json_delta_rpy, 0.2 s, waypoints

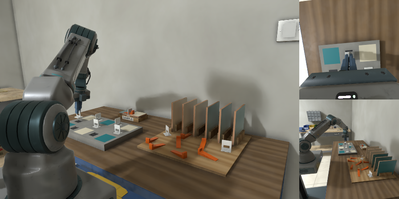R 503 516 910, 0 26 -97, 100 -1 0, 2. Base. Camera -132 -457 1202, 78 59 -21, 60 -80 -2

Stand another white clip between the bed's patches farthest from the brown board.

{"arm": {"position": {"x": -0.8, "y": 1.3, "z": -11.2}, "rotation": {"roll": 0.0, "pitch": -0.1, "yaw": 0.1}, "grip": 0.00}}
